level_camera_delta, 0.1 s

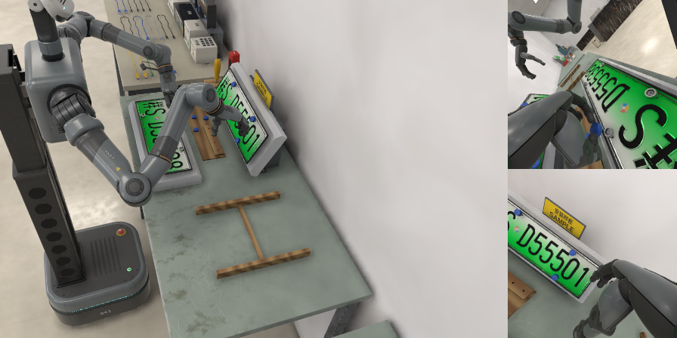R -7 943 1180, -3 100 9, 92 -1 38, 80, tips 17 -2 124, 28 95 125, 6 95 125, -17 95 121. L -262 1102 1528, 18 98 -3, -30 8 95, 8, tips 17 -29 107, 25 -62 109, 6 -45 65, -13 -42 58. Base. Camera 1209, 6 69 72, 100 -9 0

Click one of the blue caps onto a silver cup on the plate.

R500500500500500500499t500500500i500500500m500500500r500500500 L496500494500503500492t501496499i500504498m500500500r500500500 B500500500
